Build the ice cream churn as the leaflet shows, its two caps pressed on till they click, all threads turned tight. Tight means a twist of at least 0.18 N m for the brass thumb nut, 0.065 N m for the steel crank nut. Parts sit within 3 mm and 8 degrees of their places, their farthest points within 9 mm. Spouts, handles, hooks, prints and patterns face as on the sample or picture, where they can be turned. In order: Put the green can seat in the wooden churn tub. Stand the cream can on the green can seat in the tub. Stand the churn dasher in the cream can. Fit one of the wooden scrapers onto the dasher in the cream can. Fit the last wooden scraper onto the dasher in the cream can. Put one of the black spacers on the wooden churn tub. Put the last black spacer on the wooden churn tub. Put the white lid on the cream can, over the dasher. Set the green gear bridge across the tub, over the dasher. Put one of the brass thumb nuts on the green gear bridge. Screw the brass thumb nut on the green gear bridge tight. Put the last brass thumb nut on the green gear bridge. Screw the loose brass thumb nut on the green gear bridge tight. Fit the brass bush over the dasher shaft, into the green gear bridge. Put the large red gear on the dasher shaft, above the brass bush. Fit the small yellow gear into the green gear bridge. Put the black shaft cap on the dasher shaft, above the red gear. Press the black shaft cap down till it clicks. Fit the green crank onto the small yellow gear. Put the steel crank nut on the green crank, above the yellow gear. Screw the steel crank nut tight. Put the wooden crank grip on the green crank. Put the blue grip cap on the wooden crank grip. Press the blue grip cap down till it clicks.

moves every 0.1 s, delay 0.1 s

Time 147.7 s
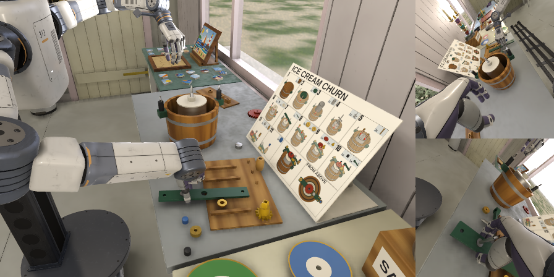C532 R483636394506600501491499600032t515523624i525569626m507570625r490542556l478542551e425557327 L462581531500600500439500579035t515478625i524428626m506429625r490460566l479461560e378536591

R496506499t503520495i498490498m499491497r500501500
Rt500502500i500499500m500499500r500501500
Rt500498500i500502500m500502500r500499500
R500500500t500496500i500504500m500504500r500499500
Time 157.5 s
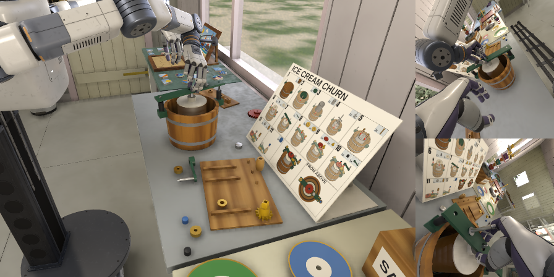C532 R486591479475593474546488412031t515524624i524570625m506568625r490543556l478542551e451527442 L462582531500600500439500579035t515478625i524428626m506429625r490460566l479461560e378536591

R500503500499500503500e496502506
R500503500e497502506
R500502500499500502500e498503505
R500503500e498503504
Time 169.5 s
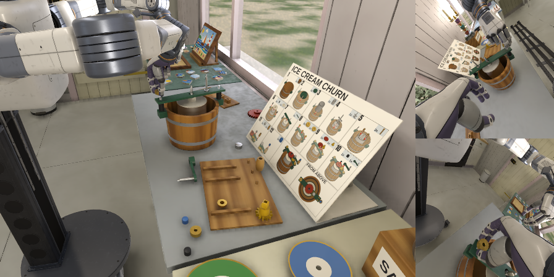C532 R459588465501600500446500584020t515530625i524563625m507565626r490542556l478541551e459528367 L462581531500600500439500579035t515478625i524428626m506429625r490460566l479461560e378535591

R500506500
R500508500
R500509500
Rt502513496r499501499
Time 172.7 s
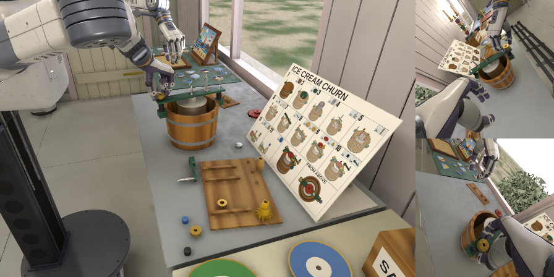C532 R459592466500600500561499579031t515524624i523570626m507570625r490539565l478539559e456516368 L462581531500600500439500579035t515478625i524428626m506429625r490460566l479461560e378535591

R501499522l501500501
R506500521
R513500515
R518500508t500505499
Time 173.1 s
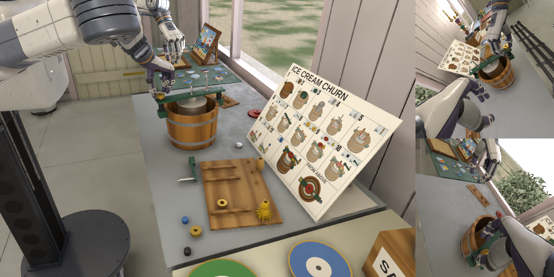C532 R459591472500600500562500579035t515520625i523570626m507570625r490540566l479539560e458516375 L462581531500600500439500579035t515478625i524428626m506429625r490460566l479461560e378535591

R520500499500500500500
R519501491t496505499
R513501483t494501500
R506501479t493498500
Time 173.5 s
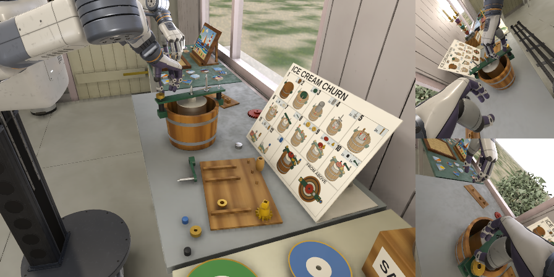C532 R466591473500600500562500579026t519529623i523570626m507570625r490540566l479539560e458516373 L462581531500600500439500579035t515478625i524428626m506429625r490460566l479461560e378535591

R495502479t494495501
R487502483t497492501e494498486
R481502490t499491502
R480501499t502491501
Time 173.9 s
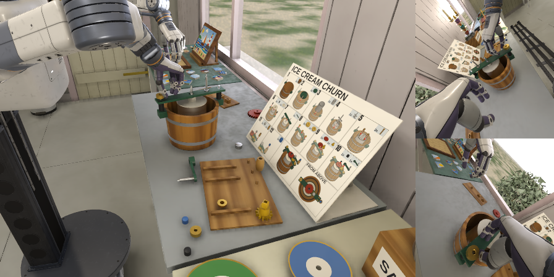C532 R465591466500600500562500579027t510528623i523570626m507570625r490540566l479539560e456516368 L462581531500600500439500579035t515478625i524428626m506429625r490460566l479461560e378536591

R481501508t504493501
R486500515t506496501
R495500519t506500501
R504500519t506503500
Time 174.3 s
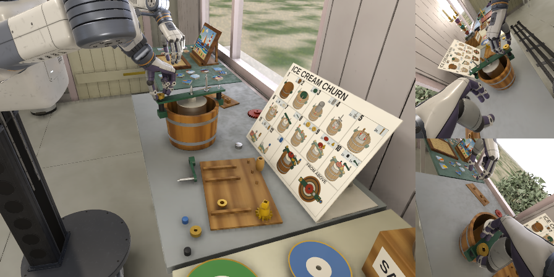C532 R459592469500600500562500579038t513518625i523570626m507570625r490540566l479539560e457516373 L462581531500600500439500579035t515478625i524428626m506429625r490460566l479461560e378535591

R512501514t502504500
R517501508t501506499
R519500499t499507499e499499498
R519500491t496507499
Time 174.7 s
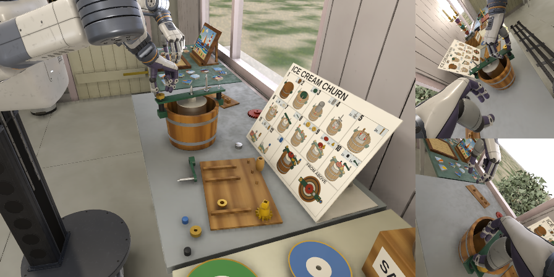C532 R462592474500600500562500579037t519519625i523570626m507570625r490540566l479539560e459517376 L462581531500600500439500579035t515478625i524428626m506429625r490460566l479461560e378535591

R514501483t494504499
R506502479t492499500
R496502478t493495501
R487502482t495492501
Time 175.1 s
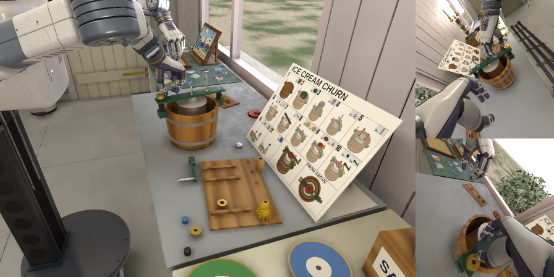C532 R467592469500600500562500578023t515532623i523570626m507570625r490540566l479539560e457517370 L462582531500600500439500579035t515478625i524428626m506429625r490460566l479461560e378535591

R481501490t498490502
R479501499t501491501
R481501509t504492501e503496512
R486501515t506496501
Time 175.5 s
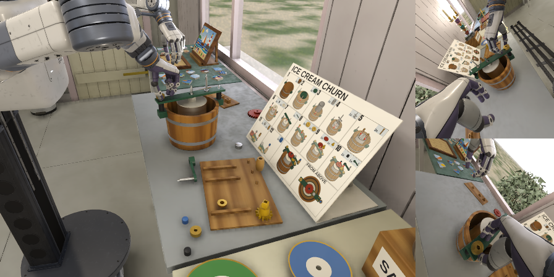C532 R462592466500600500562500579032t509523624i523570626m507570625r490540566l479539560e456517368 L462581531500600500439500579035t515478625i524428626m506429625r490460566l479461560e378535591

R495500519t506499501
R504500519t506503501
R512500514t503504500
R517500507t502506499
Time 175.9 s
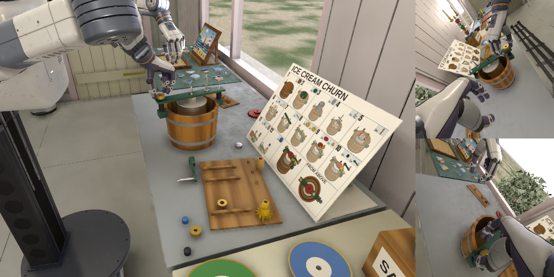C532 R460592473500600500562500579039t516517625i523570626m507570625r490540566l479539560e458516376 L462581531500600500439500579035t515478625i524428626m506429625r490460566l479461560e378536591

R520500499t500507499
R519501491t497507499
R513501483t493504499
R506502478t491500500
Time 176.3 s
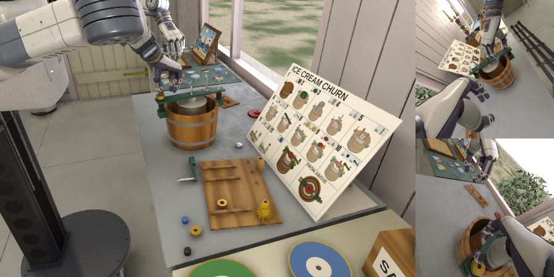C532 R466592473500600500562500579027t522528624i523570626m507570625r490540566l479539560e458517373 L462581531500600500439500579035t515478625i524428626m506429625r490460566l479461560e378536591

R497501475t492495501e492499478
R488502477t494491502e492498480
R480501487t498490502
R477501498t500493501
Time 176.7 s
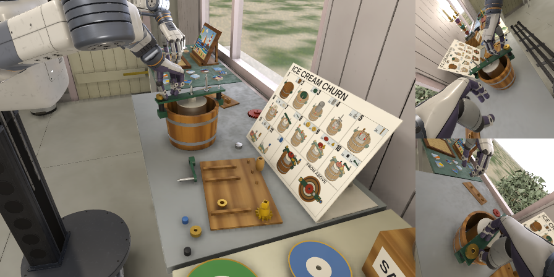C532 R466592466500600500562500579027t512528624i523570626m507570625r490540566l479539560e456517367 L462581531500600500439500579035t515478625i524428626m506429625r490460566l479461560e378535591

R484500503t503498500
R492500503t503501500
hold
hold
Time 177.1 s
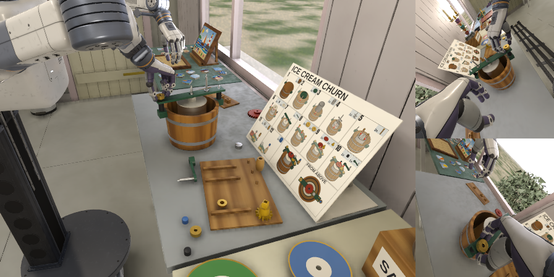C532 R459592466500600500562500579033t514523625i523570626m507570625r490540566l479539560e456517368 L462582531500600500439500579035t515478625i524428626m506429625r490460566l479461560e378535591

hold
R497500509500494500500
R495501518500487500500
R497501523499482501500
